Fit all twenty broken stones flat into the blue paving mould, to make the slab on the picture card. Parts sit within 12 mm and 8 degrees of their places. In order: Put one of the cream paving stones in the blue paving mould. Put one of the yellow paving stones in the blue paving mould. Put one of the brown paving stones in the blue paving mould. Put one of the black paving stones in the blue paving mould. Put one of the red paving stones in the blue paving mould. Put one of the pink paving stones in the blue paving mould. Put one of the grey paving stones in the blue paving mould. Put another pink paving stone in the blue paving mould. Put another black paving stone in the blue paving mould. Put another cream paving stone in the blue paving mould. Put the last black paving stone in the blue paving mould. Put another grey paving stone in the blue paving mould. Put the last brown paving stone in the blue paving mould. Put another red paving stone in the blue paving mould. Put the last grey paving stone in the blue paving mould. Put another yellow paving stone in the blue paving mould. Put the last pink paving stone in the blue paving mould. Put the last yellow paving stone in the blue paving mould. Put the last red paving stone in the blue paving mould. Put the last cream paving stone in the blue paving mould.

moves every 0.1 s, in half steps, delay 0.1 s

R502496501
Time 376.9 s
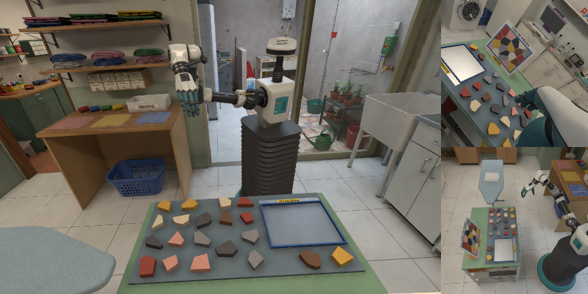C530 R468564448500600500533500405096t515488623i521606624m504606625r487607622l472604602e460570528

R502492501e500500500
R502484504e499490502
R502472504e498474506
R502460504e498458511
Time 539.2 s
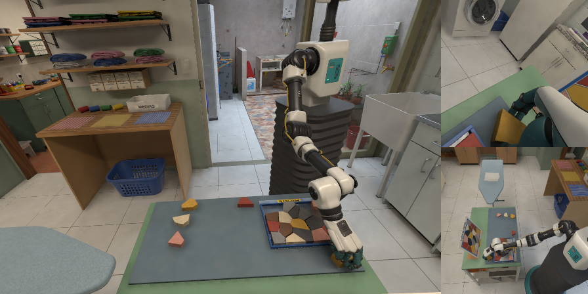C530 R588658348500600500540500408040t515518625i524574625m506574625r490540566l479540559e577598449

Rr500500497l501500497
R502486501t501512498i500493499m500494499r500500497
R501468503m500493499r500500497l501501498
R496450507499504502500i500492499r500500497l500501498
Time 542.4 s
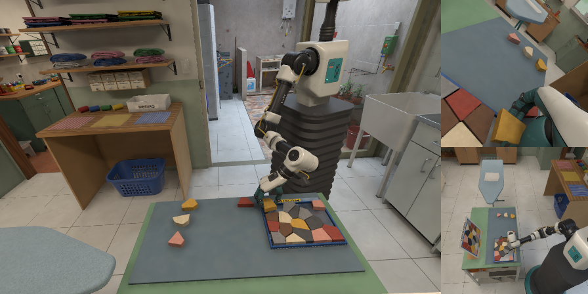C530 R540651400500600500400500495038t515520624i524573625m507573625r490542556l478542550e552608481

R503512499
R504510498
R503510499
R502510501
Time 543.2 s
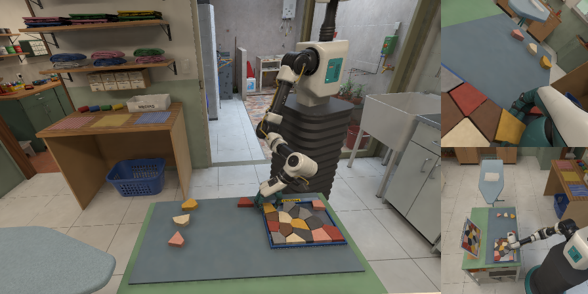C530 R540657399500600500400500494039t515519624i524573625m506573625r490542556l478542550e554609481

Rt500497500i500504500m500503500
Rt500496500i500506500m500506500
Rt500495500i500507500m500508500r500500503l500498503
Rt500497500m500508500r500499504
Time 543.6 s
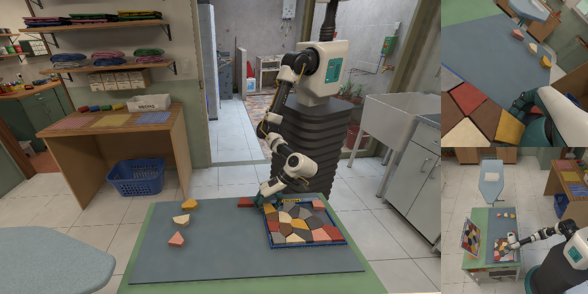C530 R540657399500600500400500494048t515515624i524579625m506577625r490542557l478542551e554609481

Ri500502500m500507500r500498507l501498506
R502486501m500501500l501499503
R502468501m500498500r500500504
R503456499500494500500t500495500i500504500m500502500r500500502l500500502
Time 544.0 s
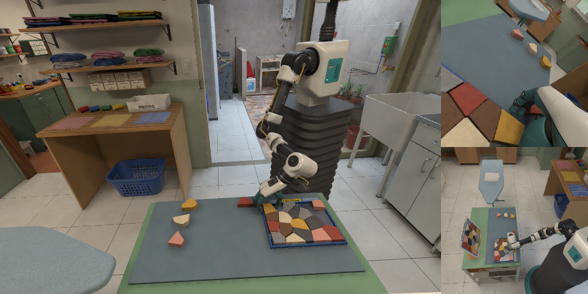C530 R540654400500600500400500494053t515513624i524581625m506582625r490540563l479540556e553609481

R508452495500486500500r500500502
R513464492500474500500
R519478486500458500500r500500502l500500502
R521492483500444500500
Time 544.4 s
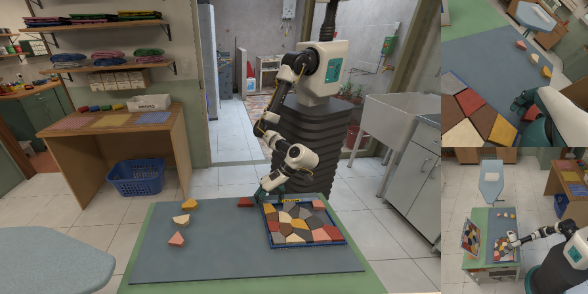C530 R542648398500600500403500476061t515509624i524585625m506585625r490540565l478540558e550608483

R522498481500434500500
R520498480500430500500
R516498479498428499500
R510496480498428499500
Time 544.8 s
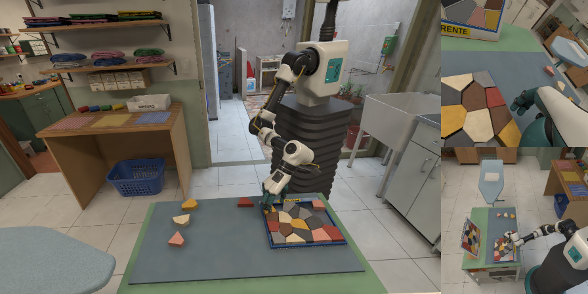C530 R545648393500600500425500433061t515508624i524585625m506585625r490540566l478540559e542605488

R505496482498428499500
R502496482499428497500
R496498483501428498500
R491498485500430500500
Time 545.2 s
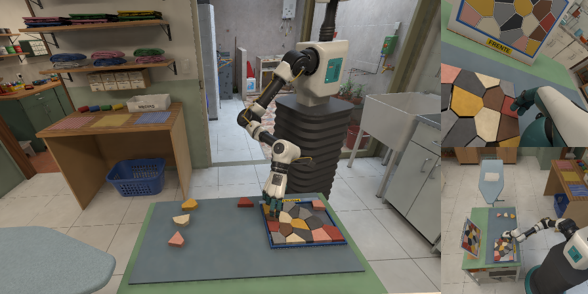C530 R545648390500600501468501405061t515508624i524585625m506585625r490540566l478540559e527593490

R487498484498428499500
R483496486499430497500
R477496487499434497500
R475496486498438499500
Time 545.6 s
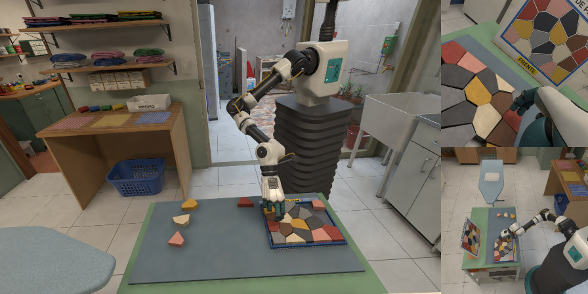C530 R542648387500600501518501402061t515508624i524585625m506585625r490540566l478540559e515577485

R476496489500446500500
R475496491500452500500
R474496493500452500500
R473494494500452500500
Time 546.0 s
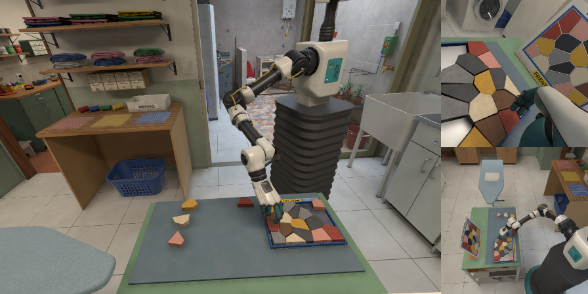C530 R536648385500600500552501415061t515508624i524585625m506585625r490540566l478540559e513570479

R473494494500452500500
R472496496500452500500
R469502496500450500500
R469506496500454500500
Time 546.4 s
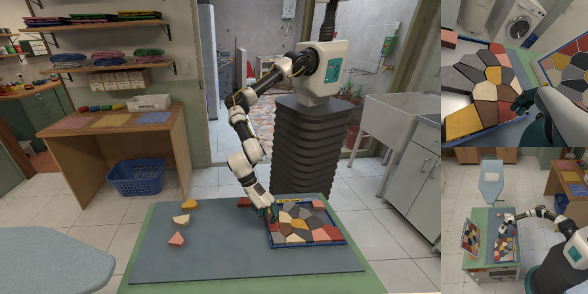C530 R529648383500600500578500437061t515508624i524585625m506585625r490540566l478540559e517573471

R481510497501466498500
R490508501500480500500
R498502503500490500500
hold
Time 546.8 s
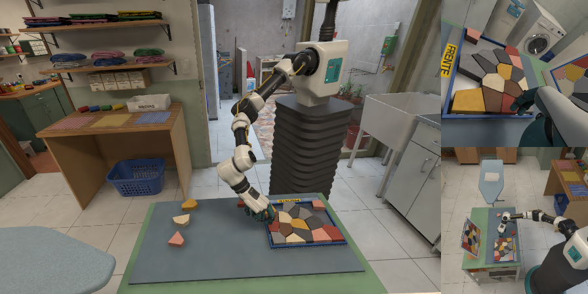C530 R526650383501600500587500452061t515508624i524585625m506585625r490540566l478540559e523577465

hold
hold
R502496501
hold
B499497500
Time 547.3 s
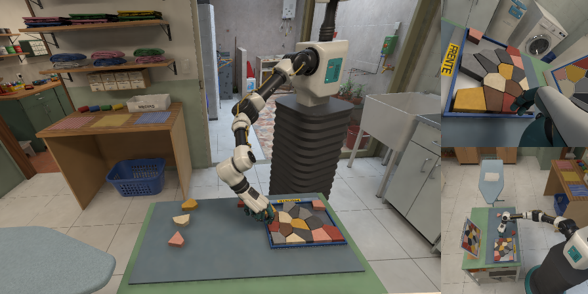C530 R526650383501600500588500452061t515508624i524585625m506585625r490540566l478540559e524577465

B498492500
B498486500
B497481500
B496477500
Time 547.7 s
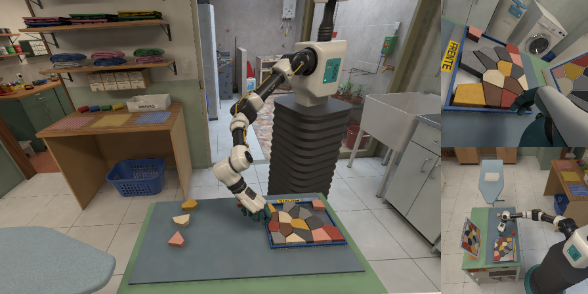C530 R521650382500600500588500452061t515508624i524585625m506585625r490540566l478540559e519577463

R502498501 B495472500
B495469500
B494466500
B493462500
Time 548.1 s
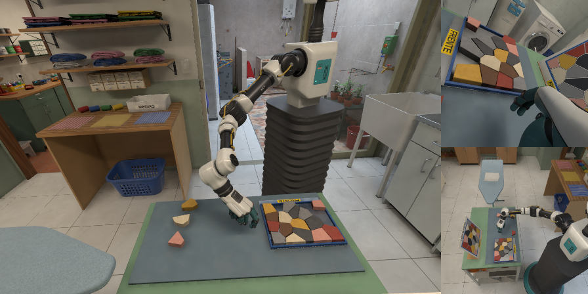C530 R508650379501600500588500452061t515508624i524585625m506585625r490540566l478540559e506577461

B493460500
B493459500
B492457500
B492457500
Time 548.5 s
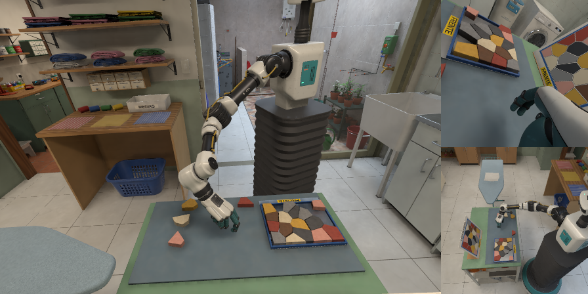C530 R490650376501600500588500452061t515508624i524585625m506585625r490540566l478540559e488577458

B492457500
B493458500
B493459500
B493461500
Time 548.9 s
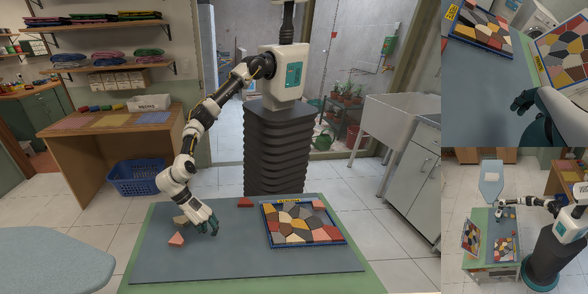C530 R472650372501600500588500452061t515508624i524585625m506585625r490540566l478540559e470577454

B494464500
B495468500
B495471500
B495475500
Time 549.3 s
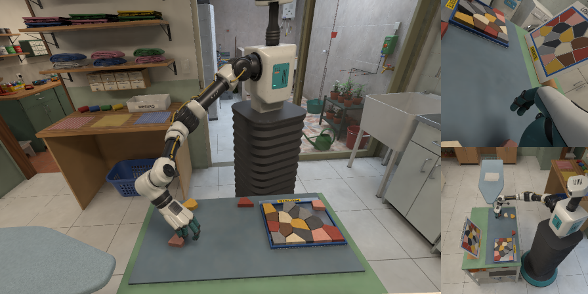C530 R458650369501600500588500452061t515508624i524585625m506585625r490540566l478540559e455577451

B496480500
B498485500
B499490500
B499495500
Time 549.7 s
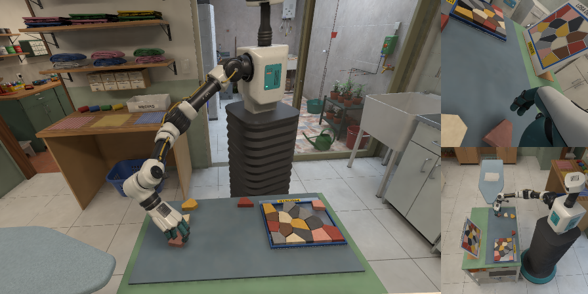C530 R451650368501600500588499452061t515508624i524585625m506585625r490540566l478540559e449577450

hold
hold
hold
hold
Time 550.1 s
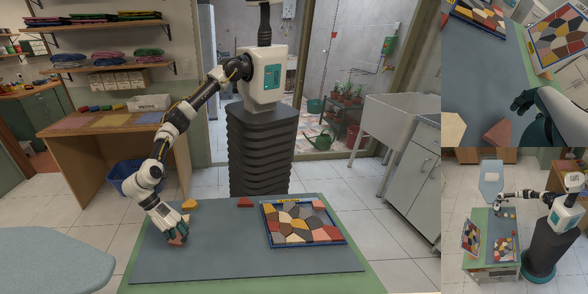C530 R451650368500600500588500452061t515508624i524585625m506585625r490540566l478540559e448577450

R503512499
R504526498
R506528499
R504522501499502502500
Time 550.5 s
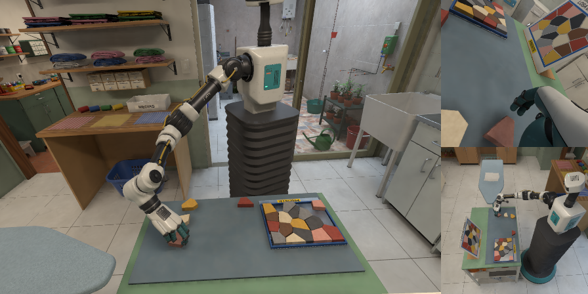C530 R451655367501600500588499452061t515508624i524585625m506585625r490540566l478540559e452580447

R503516502
R502510504t500507500i500494500m500494500
R502504504t500513500i500488500m500488500
R502502504i500488500m500488500
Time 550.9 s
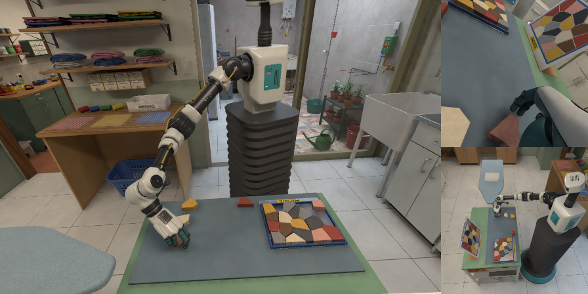C530 R451658367500600500587500451050t515514624i524579625m506580625r490540566l478540559e454582447

Rt500502500i500497500m500496500
Rt501503500m500501500r500500499
Rt501509498i499499499m500499499r500500497l501500498
Rt501512498i499496499m500497499
Rm500496499r500500497l501500497
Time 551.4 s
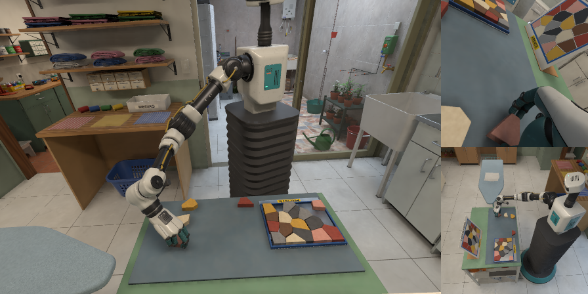C530 R451658367500600500587500451044t515518624i524577625m506577625r490540565l479540558e454582447

Rt500512499i499492500m500493499r500500497
Rl500500498
R503494502r499500497l500500498
R503494502l500500498
